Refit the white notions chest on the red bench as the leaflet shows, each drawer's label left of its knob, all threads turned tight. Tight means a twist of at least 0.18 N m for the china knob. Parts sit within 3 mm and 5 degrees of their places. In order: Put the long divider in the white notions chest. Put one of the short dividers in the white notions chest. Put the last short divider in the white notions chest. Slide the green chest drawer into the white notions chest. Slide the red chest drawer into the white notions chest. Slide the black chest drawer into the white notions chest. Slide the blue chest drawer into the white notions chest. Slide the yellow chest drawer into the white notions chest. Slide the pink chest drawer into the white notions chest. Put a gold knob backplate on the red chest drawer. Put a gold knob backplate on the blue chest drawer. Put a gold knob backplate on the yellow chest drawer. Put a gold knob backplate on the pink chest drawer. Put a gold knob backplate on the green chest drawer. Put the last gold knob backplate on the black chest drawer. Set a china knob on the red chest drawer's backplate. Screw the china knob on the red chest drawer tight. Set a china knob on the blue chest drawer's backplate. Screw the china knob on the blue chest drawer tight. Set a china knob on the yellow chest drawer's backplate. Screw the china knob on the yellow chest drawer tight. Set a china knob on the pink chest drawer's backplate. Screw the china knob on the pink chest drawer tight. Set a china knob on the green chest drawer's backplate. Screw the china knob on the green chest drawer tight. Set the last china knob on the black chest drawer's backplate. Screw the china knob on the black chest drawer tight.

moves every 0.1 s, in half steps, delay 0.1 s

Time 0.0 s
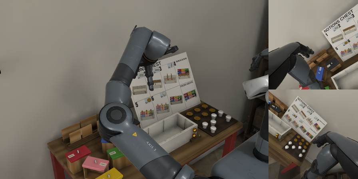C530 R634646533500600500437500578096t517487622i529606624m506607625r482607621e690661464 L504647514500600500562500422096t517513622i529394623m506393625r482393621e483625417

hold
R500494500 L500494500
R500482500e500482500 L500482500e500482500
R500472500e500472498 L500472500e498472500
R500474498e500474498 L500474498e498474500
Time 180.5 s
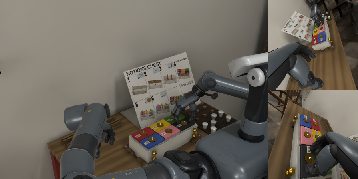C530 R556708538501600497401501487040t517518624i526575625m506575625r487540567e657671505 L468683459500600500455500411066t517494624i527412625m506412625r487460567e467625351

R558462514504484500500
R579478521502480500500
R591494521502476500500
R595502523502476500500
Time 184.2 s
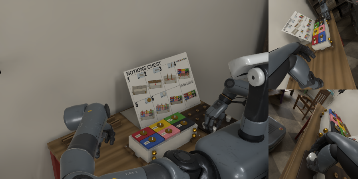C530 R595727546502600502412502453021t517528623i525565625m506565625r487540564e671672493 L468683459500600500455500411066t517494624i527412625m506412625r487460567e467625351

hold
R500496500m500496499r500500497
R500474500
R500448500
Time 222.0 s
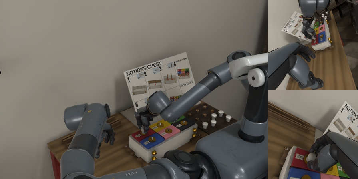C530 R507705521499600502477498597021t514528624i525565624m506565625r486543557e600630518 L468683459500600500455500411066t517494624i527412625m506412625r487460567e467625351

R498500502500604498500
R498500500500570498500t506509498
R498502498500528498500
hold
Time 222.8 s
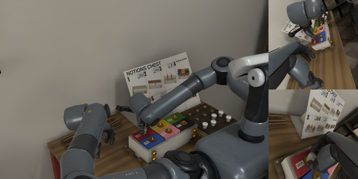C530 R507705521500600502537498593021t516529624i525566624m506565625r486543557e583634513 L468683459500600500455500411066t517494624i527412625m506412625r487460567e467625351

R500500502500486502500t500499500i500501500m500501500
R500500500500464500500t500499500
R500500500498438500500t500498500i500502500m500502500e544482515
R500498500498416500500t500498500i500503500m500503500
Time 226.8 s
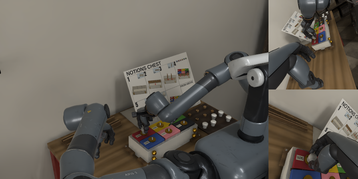C530 R507705520500600502475498597018t512529623i525563624m506566625r486543556e598631518 L468683459500600500455500411066t517494624i527412625m506412625r487460567e467625351

R502500500500474500500t499500500i500501500m500501500
R500500500498466500500t499499500m500501500
R500500500498464500500t499499500i500502500m500502500
R500500500500476500500t499499500i500502500m500502500
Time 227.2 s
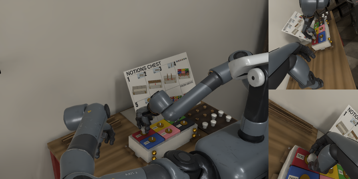C530 R507705520500600502457498590023t512526623i525564625m506567625r486543556e602630518 L468683459500600500455500411066t517494624i527412625m506412625r487460567e467625351

R498500500t500496499i500505500m500505500r500499501
R498500498500496500500t503495500i501506500m500504500r500499505 L498500498
R498500498t505496500m500502500r500497506
Rt504499500i500502500r500498507
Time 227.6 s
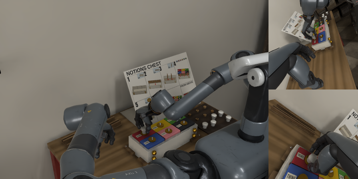C530 R507705520500600502450498586032t513522623i526570625m506572625r487542559e604630519 L468683459500600500455500411066t517494624i527412625m506412625r487460567e467625351

Rt503502500i500499500m500498500r500499506
R500500500500494500500t502506499i500498499m500498499
R502500500500486500500t501501500i500499500m500498500
R502500502500464500500t500502500i500499500m500498499e530494503
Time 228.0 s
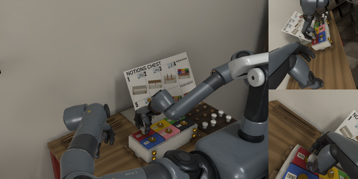C530 R507705520500600502447498585029t517525623i526569624m506570624r487540566e604630519 L468683459500600500455500411066t517494624i527412625m506412625r487460567e467625351

R502500502500440500500t500506499i500497500m500496499r500500498
R504498502500426500500t500499500i500500501m500501500r500500501 L502498502
R504500502500424500500t500498501i500501501m500501501r500500501e542488499
R502500502498424502500i500502500m500502501
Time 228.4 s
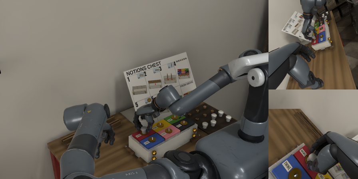C530 R508705521500600502415499553026t517526623i525569625m506569624r487540566e612630519 L468683459500600500455500411066t517494624i527412625m506412625r487460567e467625351

R500500500498422500500e506464490
R500498500500430500500
R500496502500440500500
R500498500500450500500e498520506
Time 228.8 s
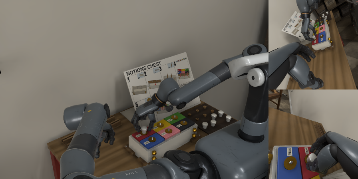C530 R508705521500600502400500501030t517524624i526570625m506570625r487540567e614624518 L468683459500600500455500411066t517494624i527412625m506412625r487460567e467625351

R500500498500470502500
hold
hold
L500500498
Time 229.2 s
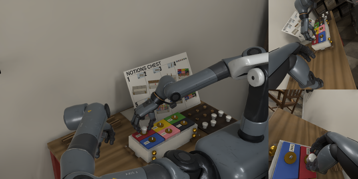C530 R508705521499600502402499483030t517523624i526570625m506570625r487540567e614627519 L468683459500600500455500411066t517494624i527412625m506412625r487460567e467625351

R500500500
Rt500503500i500499500m500498500
Rt500507500i500495500m500494500
hold
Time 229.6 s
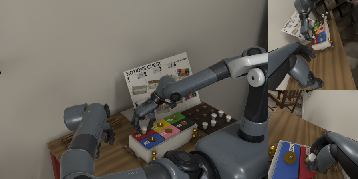C530 R508705521499600502401499483028t517524624i526569625m506569625r487540567e614627519 L468683459500600500455500411066t517494624i527412625m506412625r487460567e467625351

Rt500501500i500495500m500494500
Ri500495500m500499499
Rt500500499i500495500
Rt500506499i500499500m500497499
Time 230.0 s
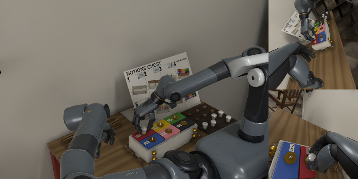C530 R508705521499600502401499483023t517525624i525564625m506565625r487540567e614627519 L468683459500600500455500411066t517494624i527412625m506412625r487460567e467625351

Rt500511498i500499499m500495499r500500498
Rt500510498r500500497
R500500502500518498500i500498499
R500500502500542498500t501508498i500497499r500500497e506486496
R500500500500558500500r500500497e520522507 L500500500
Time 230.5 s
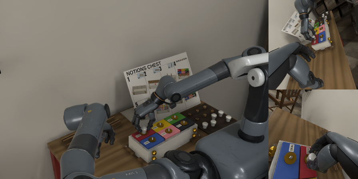C530 R508705521500600502401500488021t516527624i525564625m506565625r487540564e614625518 L468683459500600500455500411066t517494624i527412625m506412625r487460567e467625351

R500500498500570500500t503509498i500497499m500494498r500500497e518546513
R500498502500580502500t503510498m500493498r500500497
R498498502500584502500r500500497
R498498500500586502500i500496499m500495498
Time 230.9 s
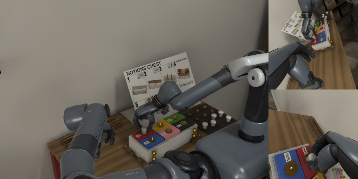C530 R508705521500600502407500538021t515527624i525564624m506564625r487540561e616632520 L468683459500600500455500411066t517494624i527412625m506412625r487460567e467625351

R498498498500586502500t505510498r500501498e448508498
R498498498500572500500
R498498500502540500500
Rt506510498r500501499
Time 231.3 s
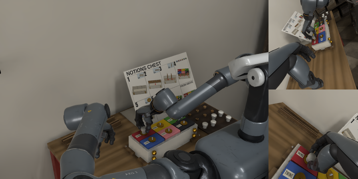C530 R508705521499600501445498584021t514527624i525564624m506564625r487541558e607634520 L468683459500600500455500411066t517494624i527412625m506412625r487460567e467625351

hold
hold
R498502500498494498500t503506499i500497500m500498500
R498502498498484498500t500501500i500499500m500501500 L498500498
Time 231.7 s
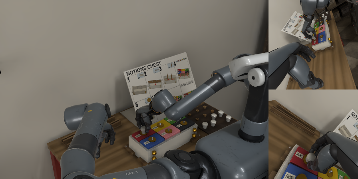C530 R508705521499600502449498586020t515527624i525565625m506562624r487542557e606634520 L469683459500600500455500411066t517494624i527412625m506412625r487460567e467625351

R500502498500460500500t499499500i500501500
R500502498500436500500t500499500i500501500m500502500e546494503
R502502498500418500500t500498500i500502500m500502500
R502500500498408500500t500497500i500503500m500503500e540478497
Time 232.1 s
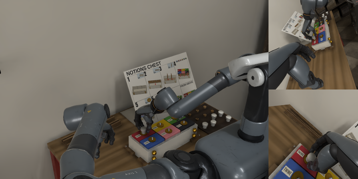C530 R508705521500600502427499568023t515526624i525566625m506564625r487542557e612634520 L468683459500600500455500411066t517494624i527412625m506412625r487460567e467625351

R502500500498416500500t500497500i500503500m500504500e516460491
R502498502500430500500i500501500r500499501 L500500500
R502498504500438500500t501500500m500503500r500499505
R500496502500438500500m500501500r500499505e494512504
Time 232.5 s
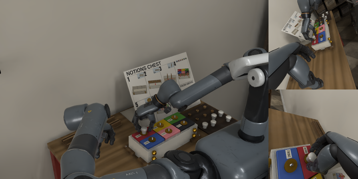C530 R508706521500600502401500513030t515523624i526569625m506568625r487542557e616628519 L468683459500600500455500411066t517494624i527412625m506412625r487460567e467625351

R498498500500436500500t501501500r500499506e494554514
R500500500500434500500i500501500r500499505e494582516
R502500500500442502500t501501500e492572510
R502500500500468502500r500500502
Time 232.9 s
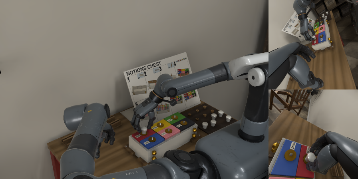C530 R508705521500600502406501466029t516523624i526569625m506570625r487540564e615637521 L468683459500600500455500411066t517494624i527412625m506412625r487460567e467625351

R500498500500492500500r500500501
Rr500500501
hold
hold
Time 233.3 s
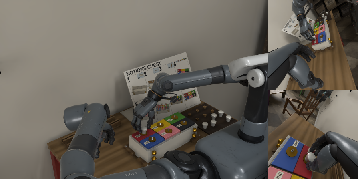C530 R508705521499600502412500453029t517524624i526570625m506570625r487540566e614641521 L468683459500600500455500411066t517494624i527412625m506412625r487460567e467625351

Rt500503500i500497500m500498500
Rt500506500i499494500m500495500
Rt500506500i499494500m500495500
Rt500501500i500498500m500495500
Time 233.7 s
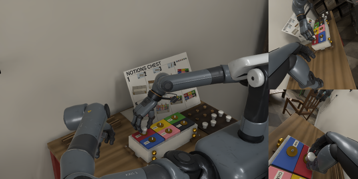C530 R508705521500600502411501454025t517526624i525568625m506568625r487540567e614641521 L468683459500600500455500411066t517494624i527412625m506412625r487460567e467625351

Ri500499499m500495500
Rm500494500
Rt501507498i500495499m500498499
Rt502519495i499490498m500495497r500500498
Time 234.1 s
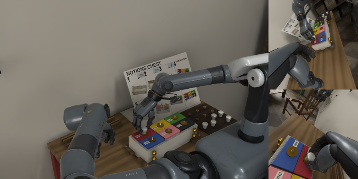C530 R508705521500600502411501454022t516526624i525566625m506562625r487540567e614641521 L468683459500600500455500411066t517494624i527412625m506412625r487460567e467625351

Rt503526492i499487497m500492495r500500497
R502500498500504500500
R502502498500508500500i499487496m500491496r500500497
R502502498500522498500i499486496r500500497
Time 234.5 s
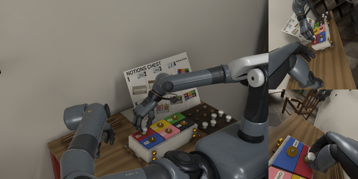C530 R508705521499600502411500455019t516529624i525566625m506562624r487540564e614641521 L468683459500600500455500411066t517494624i527412625m506412625r487460567e467625351

R502502498500536498500t504525491i499485495m500490495r500500497
R502502500500544500500t506528490i499484495m500488495r500500497
R500502500500546500500t508531488m500486494r500500497
R500502500500546500500
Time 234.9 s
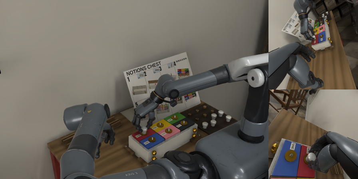C530 R508705521500600502402500480018t512529623i525564625m506563624r487540560e617637521 L468683459500600500455500411066t517494624i527412625m506412625r487460567e467625351

R500502500500548500500t511531488r500501498
R500502502500548500500
R500502504500546500500t515531488m500485493r500501499
R502500504500532500500
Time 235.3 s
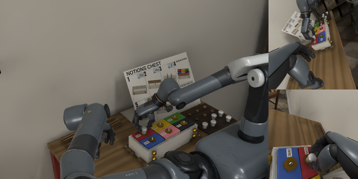C530 R508705521500600502401500514017t508529623i525562624m506564625r487541558e619635520 L468683459500600500455500411066t517494624i527412625m506412625r487460567e467625351

Rt518531488r500501499
R500500502500506500500
hold
Rt519532487m500484493r500501500
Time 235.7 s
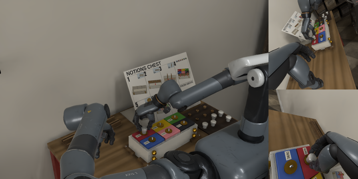C530 R508705521500600502403499523017t509529623i525562625m506564624r487542557e619636521 L468683459500600500455500411066t517494624i527412625m506412625r487460567e467625351

hold
hold
R502502502
Rt519532487
